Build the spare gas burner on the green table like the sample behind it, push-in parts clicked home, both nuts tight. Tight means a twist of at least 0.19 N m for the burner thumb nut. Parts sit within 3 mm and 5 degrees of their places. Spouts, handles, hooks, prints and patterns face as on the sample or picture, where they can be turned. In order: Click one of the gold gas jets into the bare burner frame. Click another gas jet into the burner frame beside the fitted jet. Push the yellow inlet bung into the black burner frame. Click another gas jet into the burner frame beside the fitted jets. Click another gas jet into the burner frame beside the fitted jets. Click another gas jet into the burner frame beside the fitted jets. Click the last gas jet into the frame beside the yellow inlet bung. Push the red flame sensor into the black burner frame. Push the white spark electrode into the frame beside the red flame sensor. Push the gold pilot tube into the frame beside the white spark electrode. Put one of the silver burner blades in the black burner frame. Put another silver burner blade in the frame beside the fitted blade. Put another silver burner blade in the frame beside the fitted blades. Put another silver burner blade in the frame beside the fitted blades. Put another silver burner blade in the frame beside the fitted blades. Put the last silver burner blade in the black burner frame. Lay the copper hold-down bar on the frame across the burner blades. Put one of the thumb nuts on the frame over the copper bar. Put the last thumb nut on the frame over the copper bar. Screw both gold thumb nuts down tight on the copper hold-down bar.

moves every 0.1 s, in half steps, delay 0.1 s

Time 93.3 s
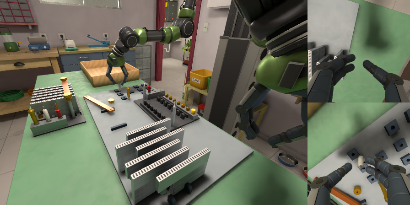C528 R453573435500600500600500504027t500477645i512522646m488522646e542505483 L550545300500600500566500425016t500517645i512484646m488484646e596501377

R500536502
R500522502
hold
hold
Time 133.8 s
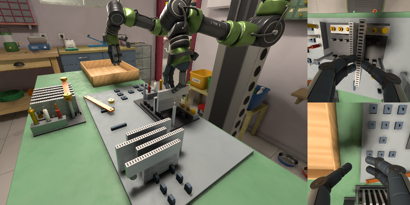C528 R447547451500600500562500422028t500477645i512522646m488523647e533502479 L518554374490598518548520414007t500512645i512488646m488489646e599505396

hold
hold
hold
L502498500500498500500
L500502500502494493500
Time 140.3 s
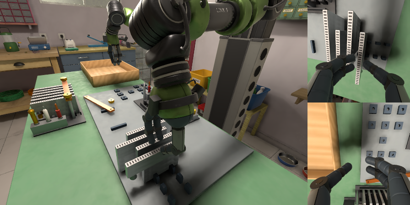C528 R447547451500600500562500422028t500477645i512522646m488523647e533502479 L504559309489598518552521417016t500518645i512484646m488484646e570485364

L503522503
L501518504
L500512502
L502506501
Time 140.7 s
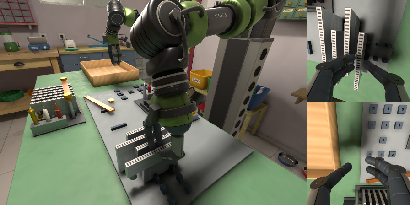C528 R447547451500600500562500422028t500477645i512522646m488523647e533502479 L504563309489598518552521417016t500518645i512484646m488484646e569485364

hold
hold
hold
hold
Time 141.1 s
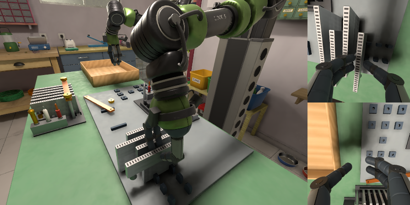C528 R447547451500600500562500422028t500477645i512522646m488523647e533502479 L504564309489598518552521417016t500518645i512484646m488484646e569484364

hold
hold
L500496502
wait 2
Lt500496500i500504500m500504500
hold
Lm500504500
Lt500496500i500504500m500505500
Lt500501500i500499500m500501500
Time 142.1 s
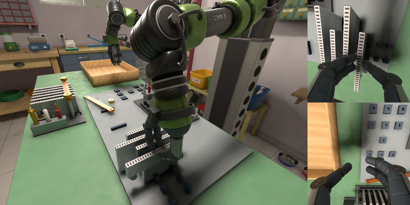C528 R447547451500600500562500422028t500477645i512522646m488523647e533502479 L504564309489598518552521417010t500514645i512488646m488488647e569484364

Lt500495498i500503498m500504498
Lt500490495i500508496m500508496
Lt500485494i500511496m500510496
L502488501t500487494m500510496
L502472501
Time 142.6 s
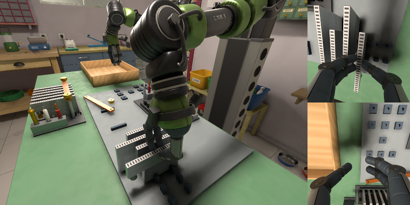C528 R447547451500600500562500422028t500477645i512522646m488523647e533502479 L504564309489598518552521417007t500513644i512489646m488489646e569484364

L503444503
L503410505
L503384514500492500500
L504370530500480500500
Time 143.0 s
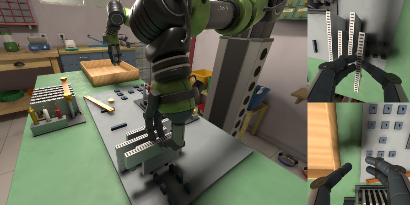C528 R447547451500600500562500422028t500477645i512522646m488523647e533502479 L504554309489598517552521417007t500512644i512489646m488489646e570486365

L505380552498462507500
L510400578492448518500
L511428590488438532500
L514456594485434547500
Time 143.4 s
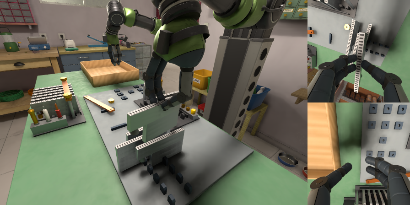C528 R447547451500600500562500422028t500477645i512522646m488523647e533502479 L504535318480597511568522430007t500512644i512489646m488489646e574490370

L514476587487432555500
L514488579494428557500
L512494571505426552500
L511498565515424550500
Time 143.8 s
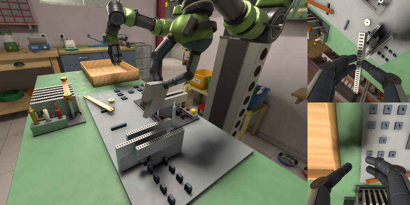C528 R447547451500600500562500422028t500477645i512522646m488523647e533502479 L506531332450586490581542459007t500512644i512489646m488489646e589501383

L507500560522422546500
L506500556527420543500
L506498554532420537500
L508498554537420532500
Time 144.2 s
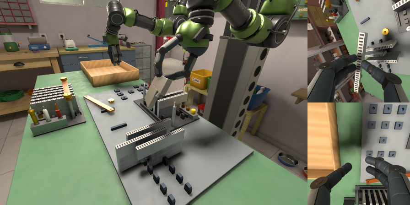C528 R447547451500600500562500422028t500477645i512522646m488523647e533502479 L506530341437573474576565502007t500512644i512489646m488489646e601505391

L507498552540420527500
L505498552543420522500
L503496551546420517500
L503496551549422512500
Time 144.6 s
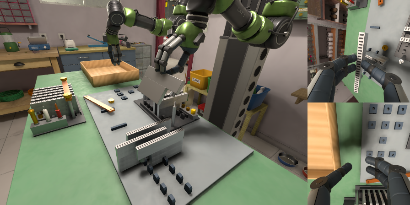C528 R447547451500600500562500422028t500477645i512522646m488523647e533502479 L507530350442572462553569549007t500512644i512488646m488489646e605506395

L503494553551422506500
L503494553552422501500
L502494557552422493500
L503496559552424487500
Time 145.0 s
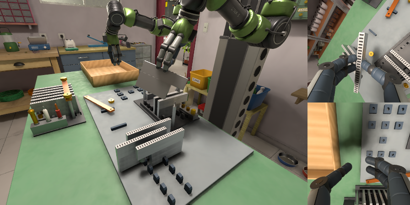C528 R447547451500600500562500422028t500477645i512522646m488523647e533502479 L508530359457582461520551584007t500512644i512488646m488489646e604506395

L502496564550426479500
L501500570548426471500
L501512578544428462500
L502530588536430454500
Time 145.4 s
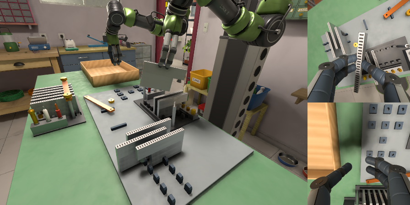C528 R447547451500600500562500422028t500477645i512522646m488523647e533502479 L508530370484595473484524596007t500512644i512488646m488489646e597505393

L502556588526438456500
L503584578517446471500
L506602556509458485500
L506604533503474497500
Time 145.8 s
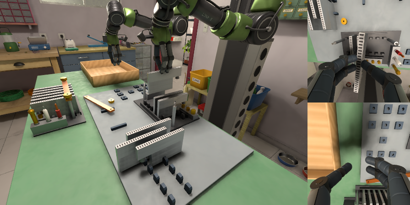C528 R446547451500600500562500422028t500477645i512522646m488523647e533502479 L509543385515598488453517587007t500512644i512488646m488489646e592503395

L506582515
L505548503
Lt500489496m500511496
hold
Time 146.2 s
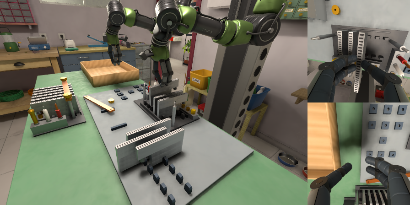C528 R447547451500600500562500422028t500477645i512522646m488523647e533502479 L510553387516598489449517584007t500512644i512488646m488489646e594504395

hold
hold
hold
L504502501498500500500
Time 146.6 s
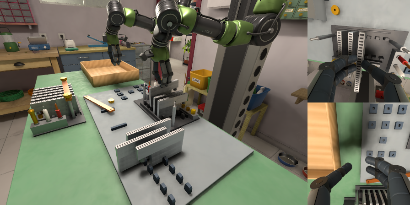C528 R447547451500600500562500422028t500477645i512522646m488523647e533502479 L509554387515598489449517584007t500513645i512489646m488489646e595504395

L504506501498502499500
L504510501
L504512501
L502512501498500500500
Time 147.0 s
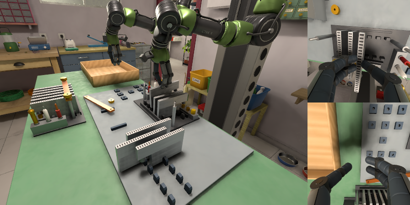C528 R447547451500600500562500422028t500477645i512522646m488523647e533502479 L510555387516598488450518584007t500513645i512489646m488489646e595504396

L502512501
L502512500
L502512500
L500510498
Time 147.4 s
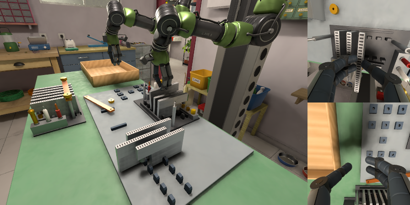C528 R447547451500600500562500422028t500477645i512522646m488523647e533502479 L510558387516598487449519584007t500513645i512489646m488489646e595504396

L495506497
L497506497499500502500
L502508500497500505500
L507512502497500505500
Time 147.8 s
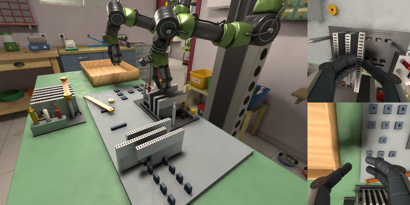C528 R447547451500600500562500422028t500477645i512522646m488523647e533502479 L509559386515598487449519584007t500513645i512489646m488489646e594504396

L509510504496500507500
L510510506
L510508506496500507500
L510508506
